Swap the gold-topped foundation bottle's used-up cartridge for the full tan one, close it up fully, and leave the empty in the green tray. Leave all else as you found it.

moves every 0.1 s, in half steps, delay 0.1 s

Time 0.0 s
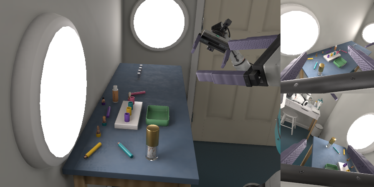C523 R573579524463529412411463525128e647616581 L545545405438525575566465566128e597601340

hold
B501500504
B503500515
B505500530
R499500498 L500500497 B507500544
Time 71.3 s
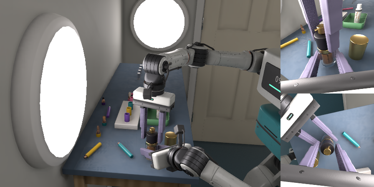C523 R513630448500600500403500525049e556571509 L510643452458542580589500546043e602632362

R500498500500396500500
R500498500500396500500
R500500500500396500500
R500500500500398500500
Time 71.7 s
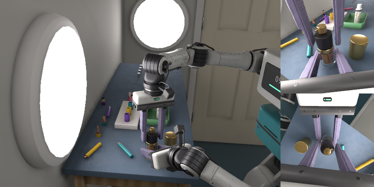C523 R513629448500600500414500449049e556572509 L510643452458542580589500546043e602632362

R500500500500412500500
R500500500500432500500
R500500500500462500500
hold
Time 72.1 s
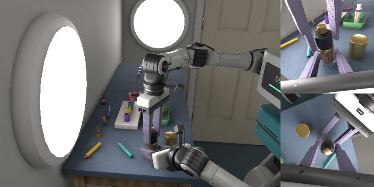C523 R513629448500600500449500414049e556572508 L510643452458542580589500546043e602632362

hold
R500500500500500500495
hold
R500500500500500500495
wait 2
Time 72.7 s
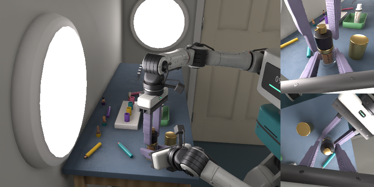C523 R513630448500600500450500413044e556572508 L510643452458542580589500546043e602632362

R500500500500500500495
hold
R502500499500500500495
hold
R500500500500500500495
R500500500500500500495
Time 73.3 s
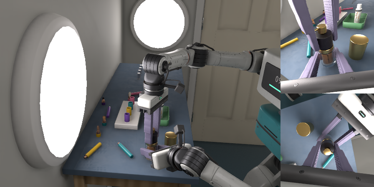C523 R513630448500600500450500413039e556572508 L510643452458542580589500546043e602632362

hold
R500500500500500500495
R500500500500500500504
R500500500500506500500
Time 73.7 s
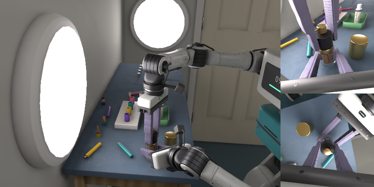C523 R513630448500600500450500413038e556572508 L510643452458542580589500546043e602632362

R500500500500528500500
R500500500500552500500
R500500500500578500500
R500500500500596500500
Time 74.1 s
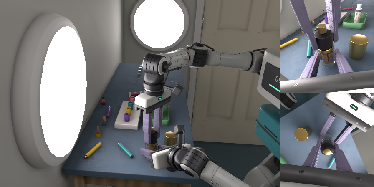C523 R513630448500600500422500437038e556572508 L510643452458542580589500546043e602632362

R500500500500604500500
R500500500500606500500
R500500500500606500500
R500500500500606500500
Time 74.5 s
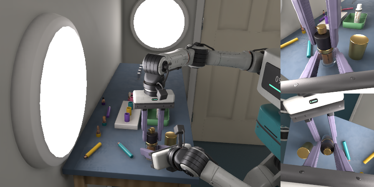C523 R513630448500600500401500511038e556571509 L510643452458542580589500546043e602632362

R500500500500606500500
R500500500500606500500
R500500500500606500500
R500500500500606500500
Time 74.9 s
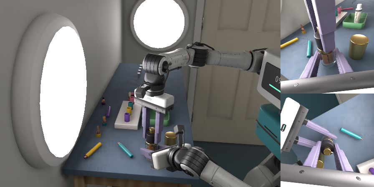C523 R513630448500600500438500579038e556571509 L510643452458542580589500546043e602632362

R500500500500606500500
R500500500500606500500
R500500500500606500500
R500500500500606500500
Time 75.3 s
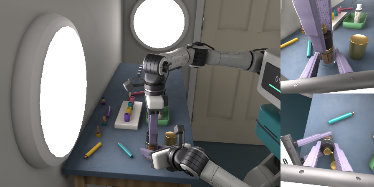C523 R513630448500600500513500599038e556571509 L510643452458542580589500546043e602632362

R500500500500606500500
R500500500500606500500
R500500500500606500500
R500500500500606500500
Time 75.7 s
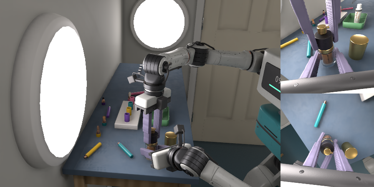C523 R513630448500600500580500560038e556570509 L510643452458542580589500546043e602632362

R500500500500606500500
R500500500500600500500
R500500500500564500500
R499500498499526498500
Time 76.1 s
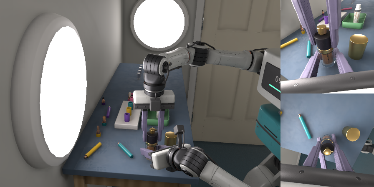C523 R513630448500600500600500500039e557570508 L511643452459542581589500545043e602632362

hold
R500500500
R500500500500506500500
R500500500500520500500
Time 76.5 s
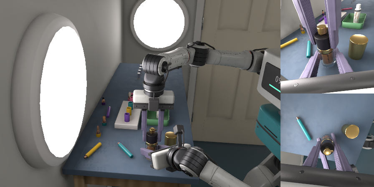C523 R513630448500600500600500497039e557570508 L511643452459542581589500545043e602632362

R500502500500532500500
R500500500500526500500
hold
hold
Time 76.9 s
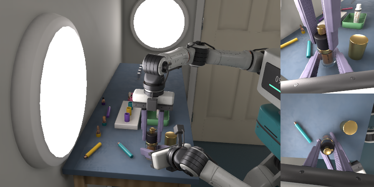C523 R513630448500600500598500481038e557570508 L511643452459542581589500546043e602632362

R500500500500500500516
hold
hold
R501500502500502500500
hold
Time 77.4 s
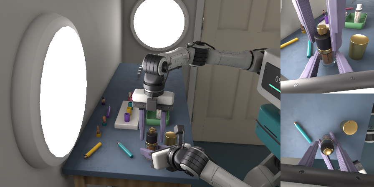C523 R513630448500600500598500481054e557570509 L510643452458542580589500546043e602632362

hold
R500498500500498500500
R500488500500490500500
R502474499500478500500
R500452497500458500500
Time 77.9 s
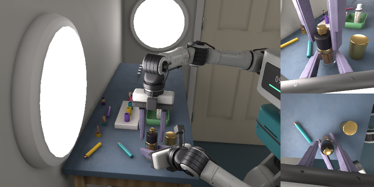C523 R513628448500600500599500486054e557569508 L510643452458542580589500546043e602632362

R500434500501442502516
R508436509504432505500
R519450518508426506500
R532474530512418511500
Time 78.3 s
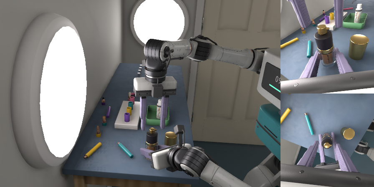C523 R514616449498600501595502531054e558562509 L510643452458542580589500546043e602632362

R546492540516412515500
R550498544517408520500
R550502542517406520500
R544512536514406522500
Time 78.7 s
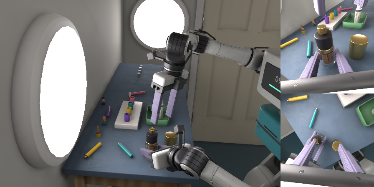C523 R523613457481598507555505584070e558560526 L511643452458542580589500546043e602632362

R539524527510406523500
R533538519505406524500
R527548513500408524500
R525550507497416521500
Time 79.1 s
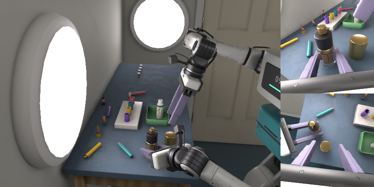C523 R531620463462592492486503599070e562566546 L511643452458542580589500546043e602632362

R521546503497428518500e530540577
R514534501496448514500e529528560
R510520502498468510500
R504510502500486503500
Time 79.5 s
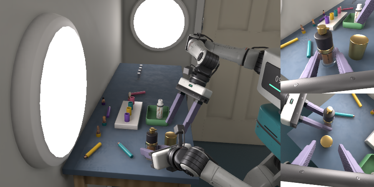C523 R535628464459586471442500582070e567573559 L510643452458542580589500546043e602632362

R503502500500496500500
R500500500
hold
R499500498500502500494
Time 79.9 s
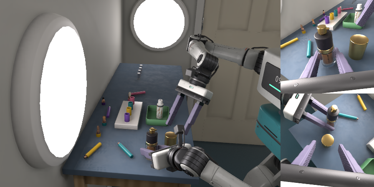C523 R535629464459586469439500579070e568573560 L511643452458542580589500546043e602632362

R496508495
R492518494500500500500
R485532489
R478544484
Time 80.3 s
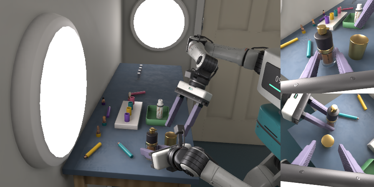C523 R534632463459586469439500579065e567575558 L511643452458542580589500546043e602632362

R477548483
R478544484
R484532488
R491520492
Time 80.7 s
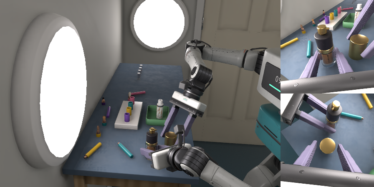C523 R529642459460586469439500579064e564580554 L510643452458542580589500546043e602632362

R495510497
hold
hold
R501498502500500500460
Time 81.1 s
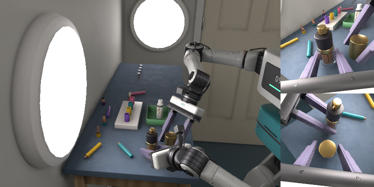C523 R528643459459586469439500579064e564581554 L510643452458542580589500546043e602632362

R501498502500500500460
R500500500500500500460
R500500500500500500460
R500500500500500500460
R500500500500500500490
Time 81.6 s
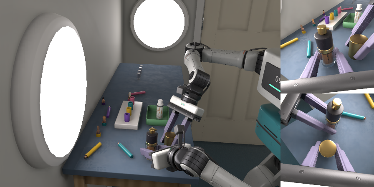C523 R528643459459586469439500579043e564581554 L510643452458542580589500546043e602632362

R500500500500500500490
R500500500500500500490
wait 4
R502490499
R502476499
R500456500
R500440500e502460499
R500422500e502454496
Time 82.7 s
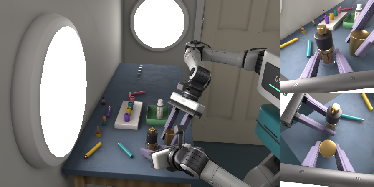C523 R528636459459586469439500579043e564576554 L510643452458542580589500546043e602632362

R499408498e503454497
R495408497
R489416494
R476436481
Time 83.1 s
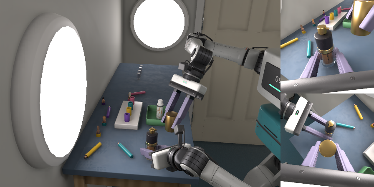C523 R527617458459586469439500579043e565567553 L510643452458542580589500546043e602632362

R458456470
R443478459500498500500
R438492456
R444504464
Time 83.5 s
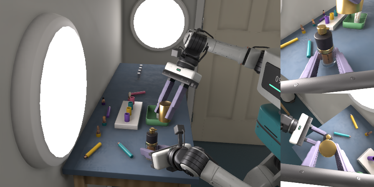C523 R518609451461587469438500579043e561564542 L510643452458542580589500546043e602632362

R458510473
R476516484
R491518492
R499512498
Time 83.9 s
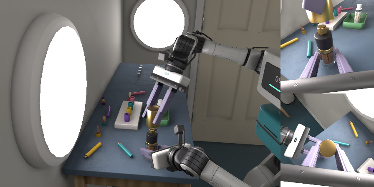C523 R510612446460586469438500579043e559566538 L510643452458542580589500546043e602632362

hold
hold
hold
R500510500
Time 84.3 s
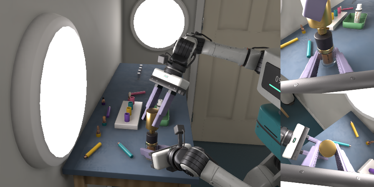C523 R510613446460586469438500579043e559567538 L510643452458542580589500546043e602632362

R503520500
R503528500
R500532500
R500540500
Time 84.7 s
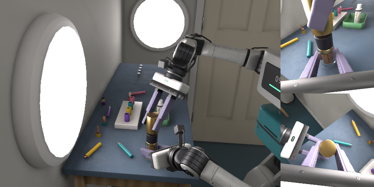C523 R510618446460586469438500579043e559569538 L511643452458542580589500546043e602632362

R500542500
R500538500
R500534500e500510503
R500528500
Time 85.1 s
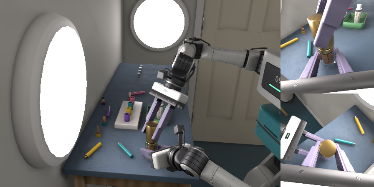C523 R510626446460586469438500579043e558573539 L510643452458542580589500546043e602632362

R501528502
R500526500
R501532502
R501540502
